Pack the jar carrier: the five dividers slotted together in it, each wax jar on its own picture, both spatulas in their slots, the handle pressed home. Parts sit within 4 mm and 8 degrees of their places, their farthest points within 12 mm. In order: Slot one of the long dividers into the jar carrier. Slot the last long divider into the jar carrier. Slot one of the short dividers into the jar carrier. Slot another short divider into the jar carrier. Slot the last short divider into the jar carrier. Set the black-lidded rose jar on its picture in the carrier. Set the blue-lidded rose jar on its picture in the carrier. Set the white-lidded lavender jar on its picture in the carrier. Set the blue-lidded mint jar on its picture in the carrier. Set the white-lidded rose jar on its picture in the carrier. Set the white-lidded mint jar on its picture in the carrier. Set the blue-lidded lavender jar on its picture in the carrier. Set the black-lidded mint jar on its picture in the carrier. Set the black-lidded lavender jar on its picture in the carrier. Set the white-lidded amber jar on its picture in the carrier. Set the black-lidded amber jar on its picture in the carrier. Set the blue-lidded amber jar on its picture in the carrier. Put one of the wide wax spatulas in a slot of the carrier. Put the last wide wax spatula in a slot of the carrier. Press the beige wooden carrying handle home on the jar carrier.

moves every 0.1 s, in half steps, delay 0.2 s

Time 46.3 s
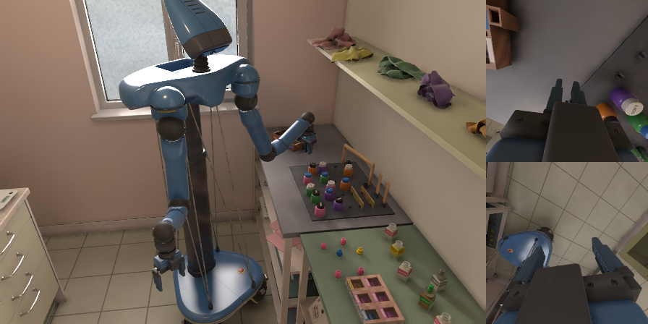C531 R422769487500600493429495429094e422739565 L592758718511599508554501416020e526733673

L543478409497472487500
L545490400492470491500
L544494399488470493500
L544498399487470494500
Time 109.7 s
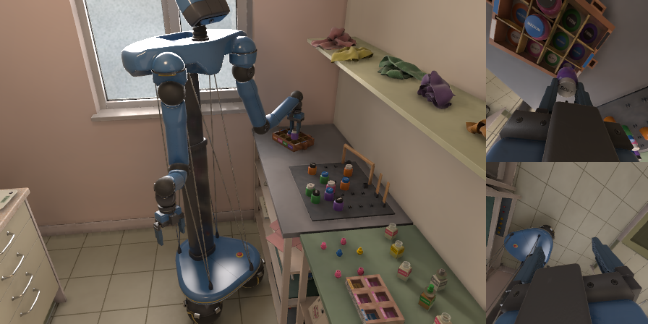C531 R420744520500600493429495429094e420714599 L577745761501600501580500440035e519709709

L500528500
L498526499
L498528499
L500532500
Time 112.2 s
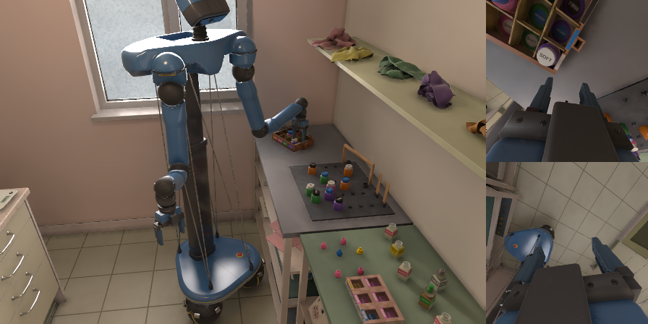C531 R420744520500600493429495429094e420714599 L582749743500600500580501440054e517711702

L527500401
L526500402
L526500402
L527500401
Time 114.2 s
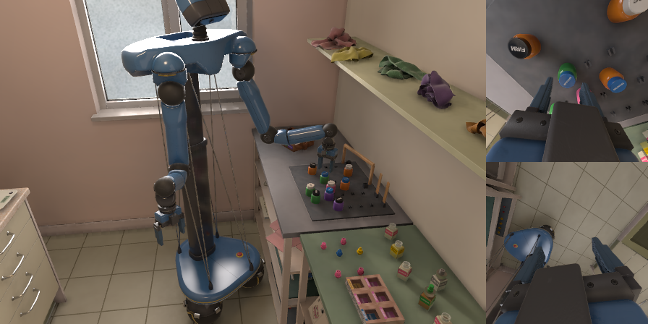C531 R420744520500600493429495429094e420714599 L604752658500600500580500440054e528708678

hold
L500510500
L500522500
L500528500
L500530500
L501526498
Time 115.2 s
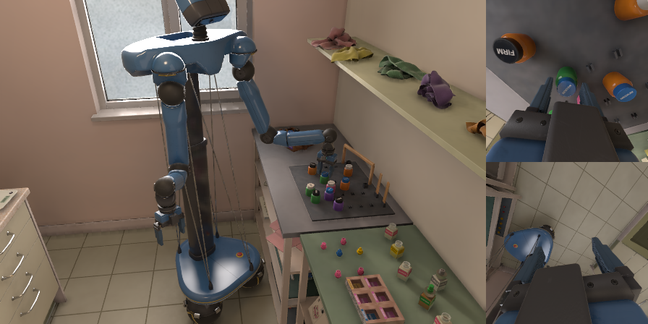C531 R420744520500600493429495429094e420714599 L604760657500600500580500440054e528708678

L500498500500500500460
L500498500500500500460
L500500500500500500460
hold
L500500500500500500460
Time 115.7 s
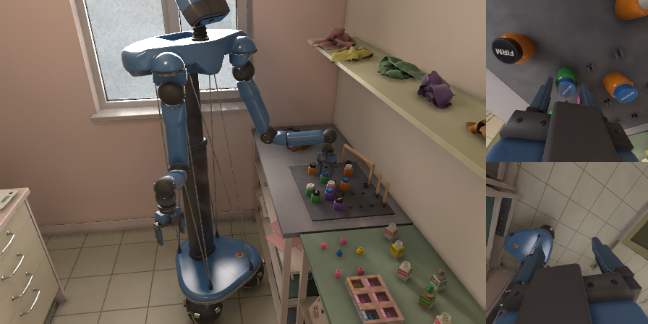C531 R420744520500600493429495429094e420714599 L604761657500600500580500440049e528708678

L500498500500500500490
L500498500500500500490
L500498500500500500490
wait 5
L500484500
L499466502
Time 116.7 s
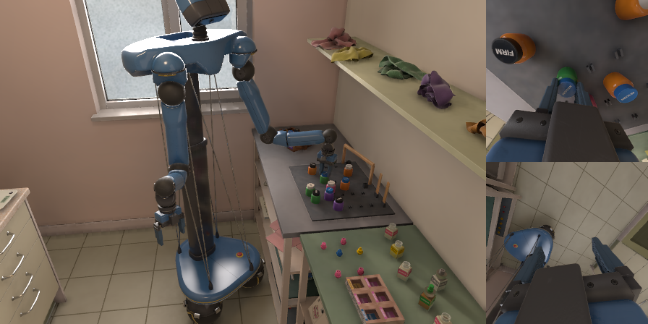C531 R420744520500600493429495429094e420714599 L604761657500600500580500440035e528708678

L497442513500494500500
L496424527498486499500
L493428543498478496500
L489446558499472492500
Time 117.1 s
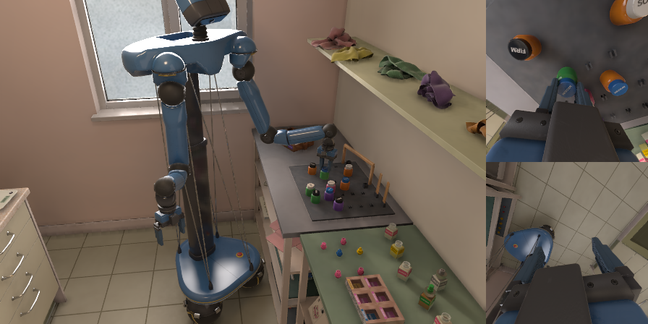C531 R420744520500600493429495429094e420714599 L604751659500600500582500443035e528708679

L489464571499468489500
L488476578498466490500
L486484584498466493500
L485492585499466494500
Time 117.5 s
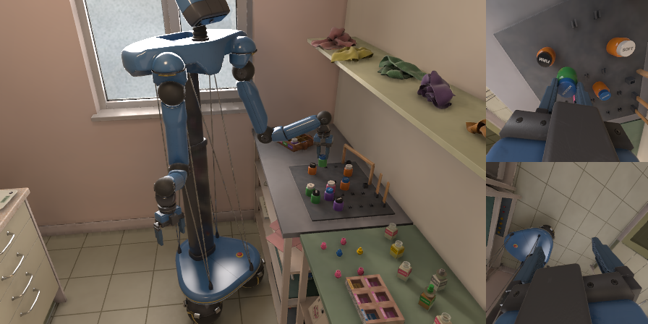C531 R420744520500600493429495429094e420714599 L602740673507600499592493462035e524710683

L483498587500464497500
L484498590501464498500
L484498590501464498500
L484500590500464500500
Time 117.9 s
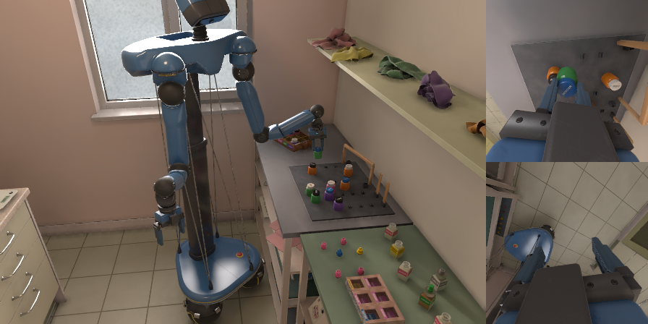C531 R420744520500600493429495429094e420714599 L598739692511599500599490488035e519711688

L482500589500464500500
L483498587500464500500
L483498587500464500500
L484498590499464502500
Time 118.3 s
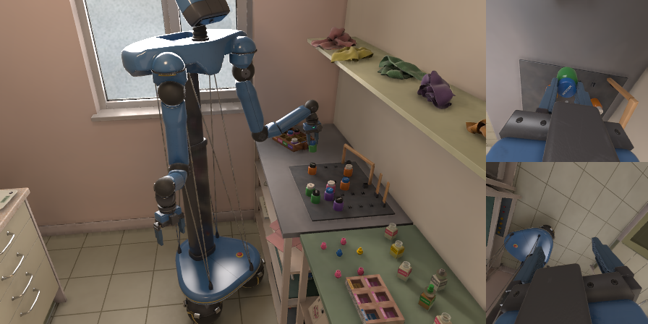C531 R420744520500600493429495429094e420714599 L595739712511599502598489516035e517712692

L482498589499464502500
L482498589499464502500
L482500589499466502500
L483498587499466502500
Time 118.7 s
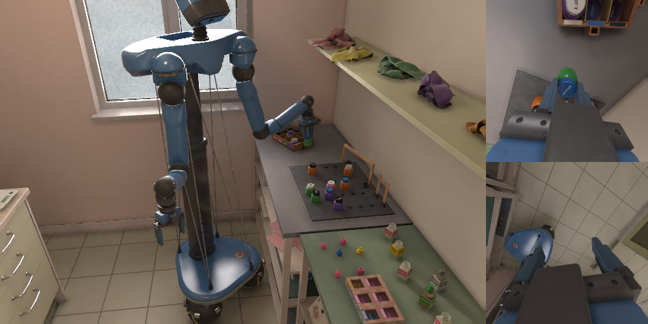C531 R420744520500600493429495429094e420714599 L591739731509600504590491542035e518711697

L482498586497464503500
L482498586496464505500
L482500586496466505500
L481500583495466506500
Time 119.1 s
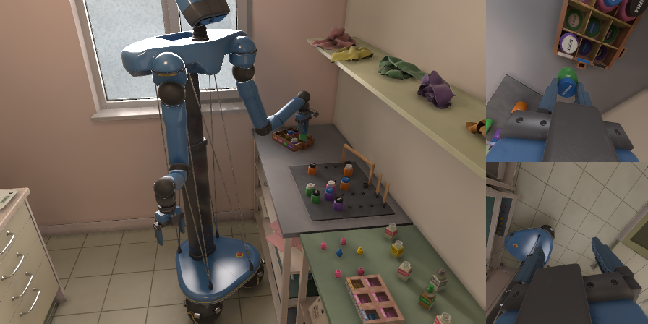C531 R420744520500600493429495429094e420714599 L587739751506600503576494565035e522709705

L483500581495468506500
L484502577496474505500
L487506564500484503500
L490508551502492501500
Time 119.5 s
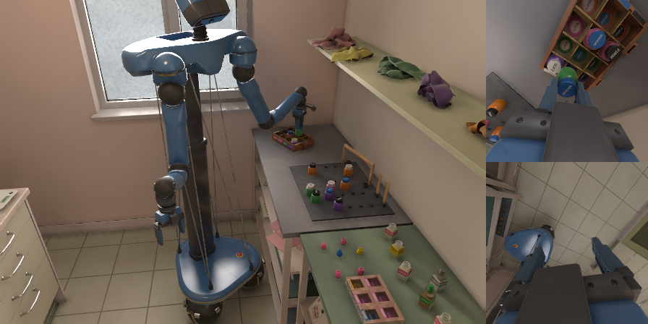C531 R420744520500600493429495429094e420714599 L583740769501600500557500582035e526704715

L492510532
L496510517
hold
hold
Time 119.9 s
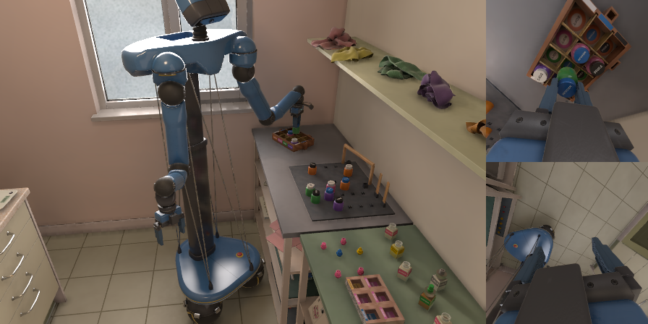C531 R420744521500600493429495429094e420714599 L581742779500600500552500585035e528701722

hold
hold
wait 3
L498514499
L498528499
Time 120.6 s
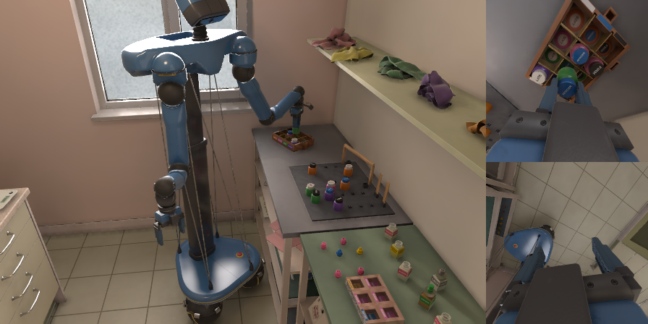C531 R420744520500600493429495429094e420714599 L581743779500600500552500585035e528701722

L497530500
L497528500
L500528500
L500526500
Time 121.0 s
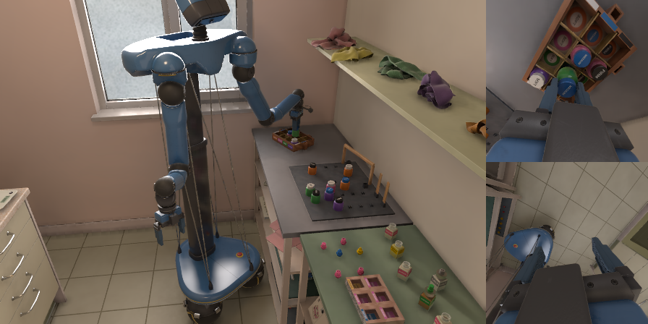C531 R420744520500600493429495429094e420714599 L581748779500600500553500585035e527702721

L500528500
L498532499
L500528500
L500522500
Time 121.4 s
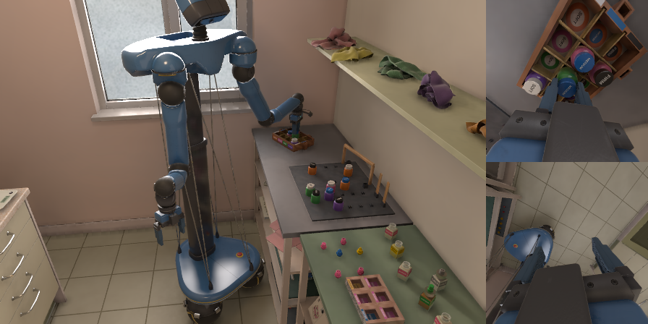C531 R420744520500600493429495429094e420714599 L581755779500600500553500585035e527702721

L500514500
L500508500498502499510
L500504500498502499507
L500502500500500500500
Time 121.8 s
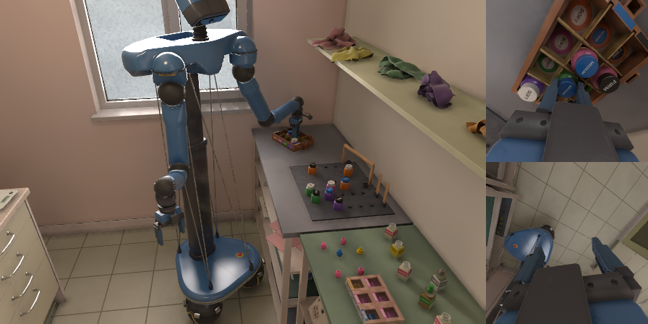C531 R420744520500600493429495429094e420714599 L581760779500600500553500585035e527702720

hold
hold
hold
hold
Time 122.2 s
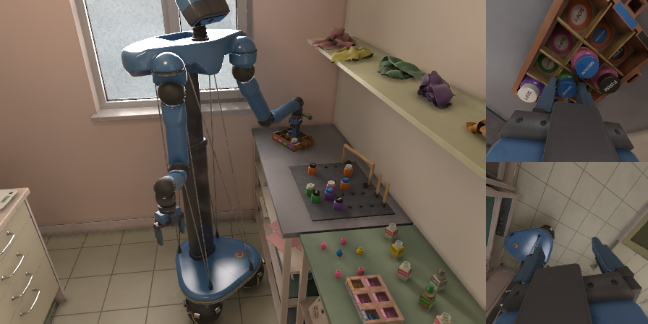C531 R420744520500600493429495429094e420714599 L581760779500600500553500585042e527702721

L498498499
hold
hold
hold
L500486500
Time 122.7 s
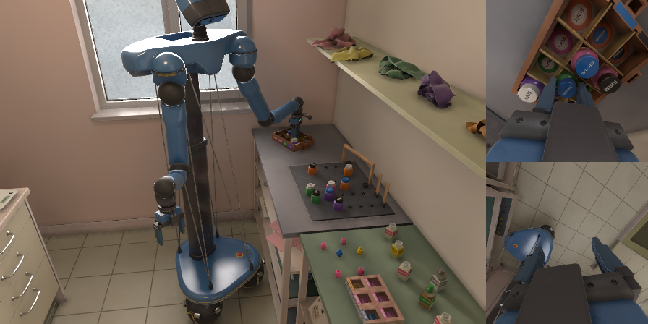C531 R420744520500600493429495429094e420714599 L581760779500600500553500585042e526702721

L501470498500500500512
L502462488
L503462474
L510468446500502500500
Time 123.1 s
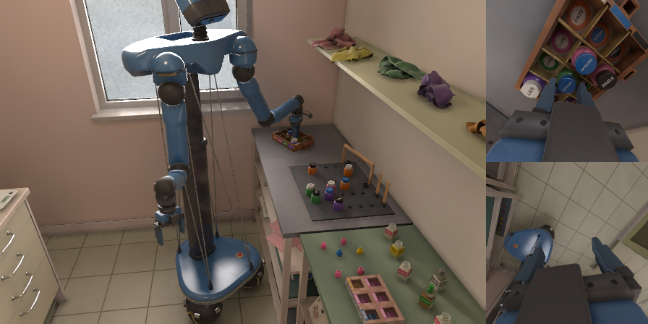C531 R420744521500600493429495429094e420714599 L581756779500600500553500585042e527702720

L515476422500506500500
L517486406500508500500
L519492397500510500500
L519496394500512500500
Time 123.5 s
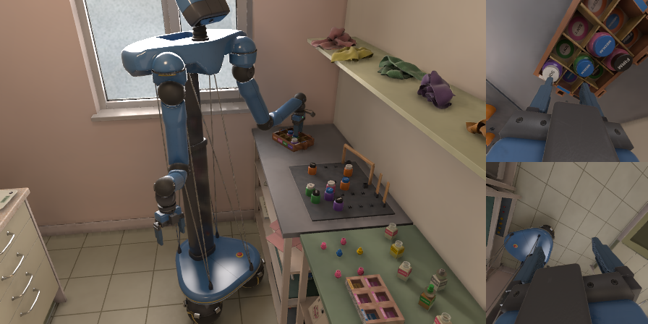C531 R420744521500600493429495429094e420714599 L583749765501600500556500583054e525705714

L518498396499512502500
L519500397497512500500
L519500397498510499500
L519500394500510500500
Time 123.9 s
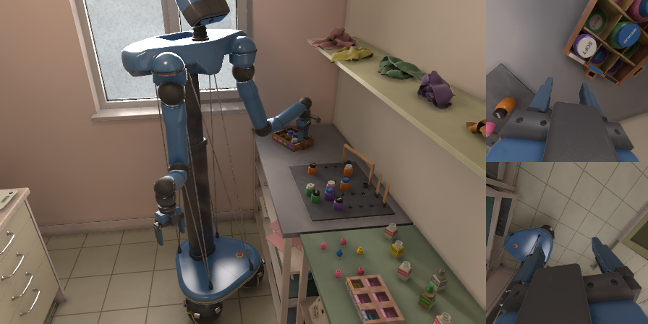C531 R420744520500600493429495429094e420714599 L587749742500600500562500578054e521709703

L519500394500512500500
L519500397497512500500
L521500396497512500500
L521500396498510499500
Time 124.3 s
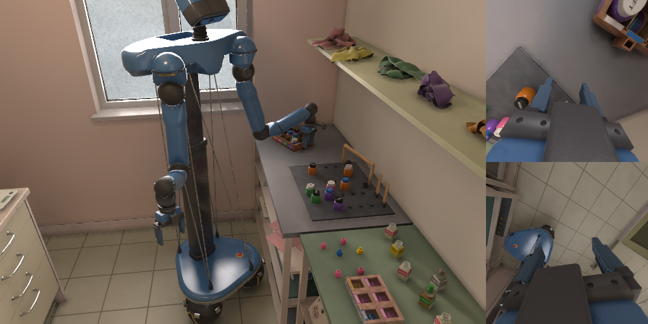C531 R420744520500600493429495429094e420714599 L592749719500600501569499572054e518711695

L518500396500510500500
L518500396500512500500
L521500396498512499500
L521500396497512500500
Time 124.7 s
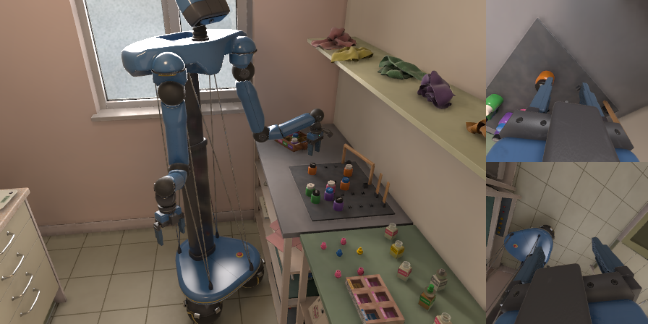C531 R420744520500600493429495429094e420714599 L596749696500600501575500566054e519711690

L519500397497510500500
L521498396498510499500
L521500396500512500500
L519500397500512500500
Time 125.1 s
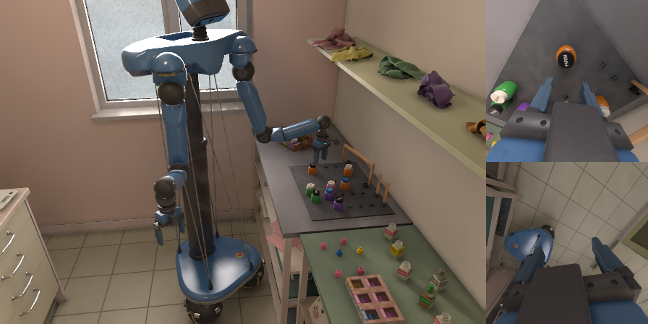C531 R420744520500600493429495429094e420714599 L600749672500600500580500560054e523710684

L518500399498510499500
L517502406497510500500
L514504416499508502500
L513506430
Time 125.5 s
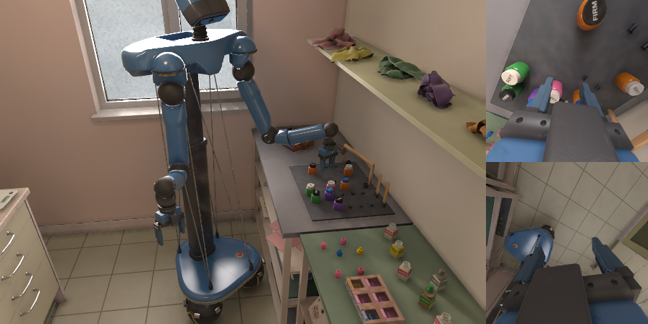C531 R420744520500600493429495429094e420714599 L604749650500600500585500553054e529707676

L510508449498502499500
L507510467
L503512484
L501508493
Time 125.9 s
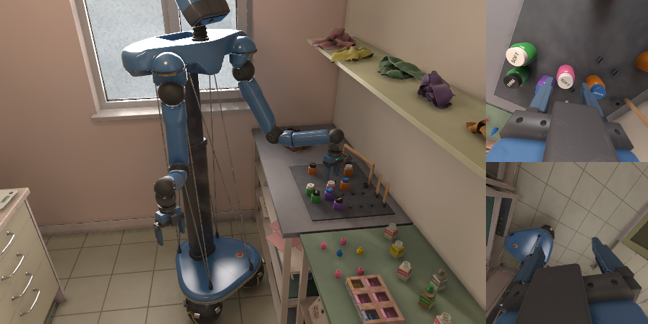C531 R420744520500600493429495429094e420714599 L607751636500600500587500550054e535704669

hold
hold
hold
hold
L502510501
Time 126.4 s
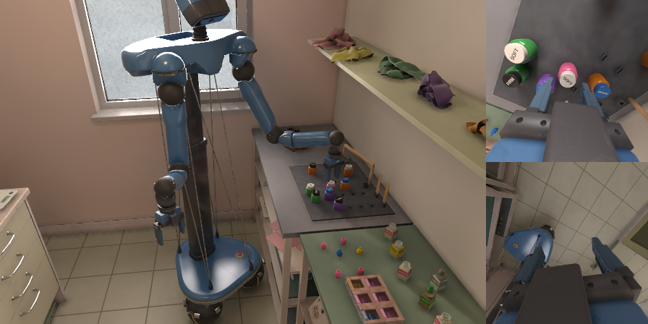C531 R420744520500600493429495429094e420714599 L607752634500600500587500550054e535703668

L502520501
L502528501500498500500
L502532501
L502526501
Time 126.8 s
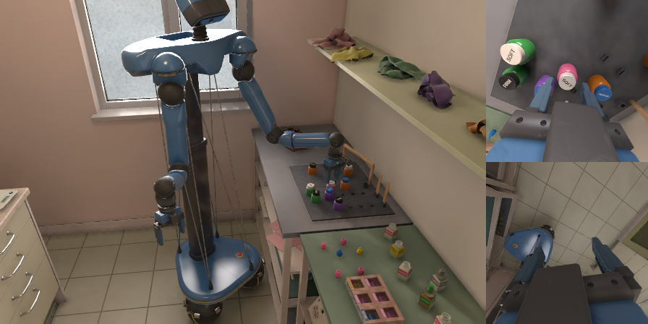C531 R420744520500600493429495429094e420714599 L607755634500600500587500550054e535703668

L500518500
L500508500
hold
hold
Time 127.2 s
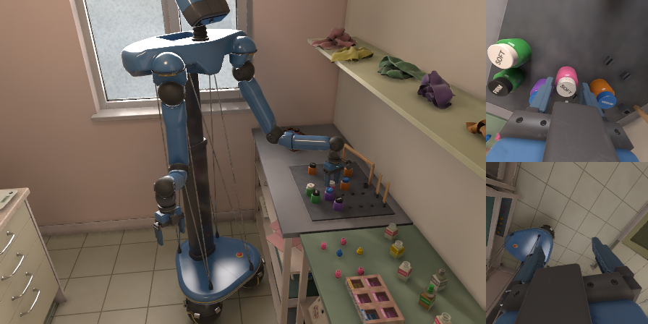C531 R420744520500600493429495429094e420714599 L608761634500600500586500551054e535703669

L500500500500500500460
L500500500500500500460
L500498500500500500460
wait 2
L499500502500500500460
hold
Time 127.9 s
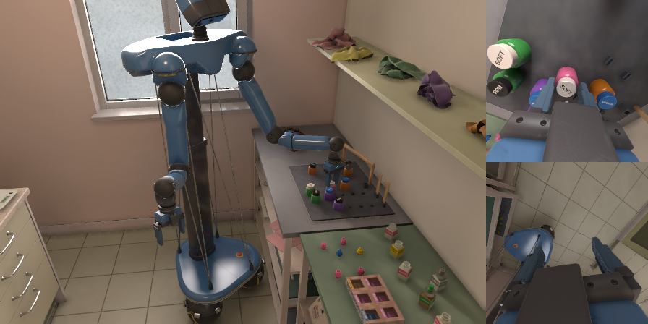C531 R420744520500600493429495429094e420714599 L608761634500600500586500551040e535703669

hold
L500500500
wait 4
L499486502
L497468503
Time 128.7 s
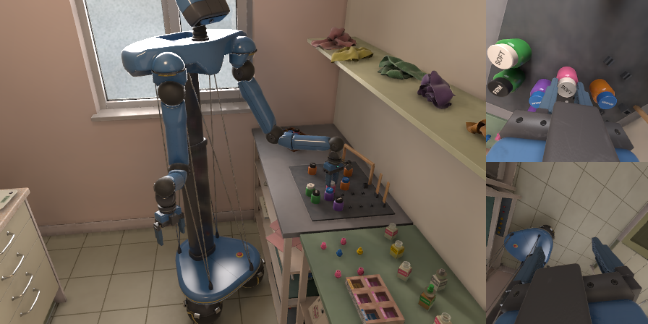C531 R420744520500600493429495429094e420714599 L608761634500600500586500551035e535703669

L497442513500502500500
L493424525500506500500
L485426550500512500500
L478438575500516497500
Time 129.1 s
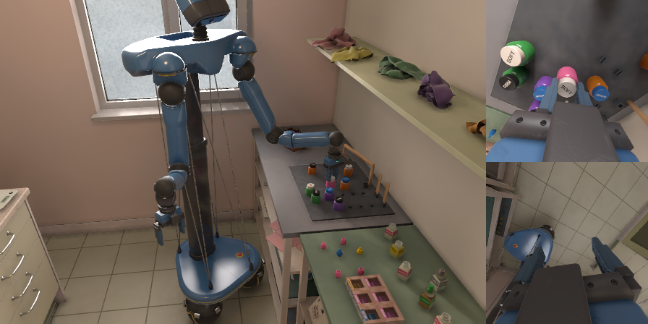C531 R420744520500600493429495429094e420714599 L607752636500600500587500550035e535704669

L474458589499518492500
L473476597499518486500
L472488601500518487500
L472496601502518491500
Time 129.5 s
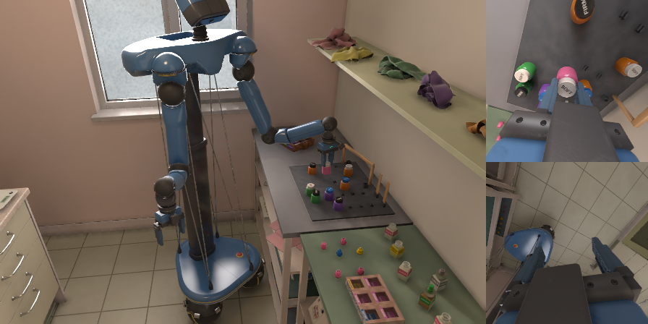C531 R420744520500600493429495429094e420714599 L602740653505600498592496539035e529707676

L472500601504518495500
L470500600505518497500
L471500603505518497500
L471500603507518498500
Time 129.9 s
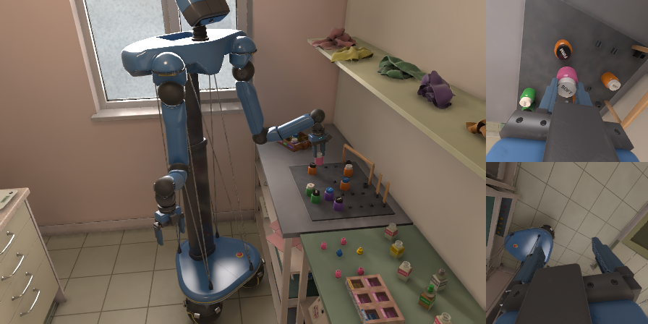C531 R420744520500600493429495429094e420714599 L596739675511599498596490526035e518712684

L469500601508518499500
L471500603508518499500
L471500603508518499500
L471498603507518501500
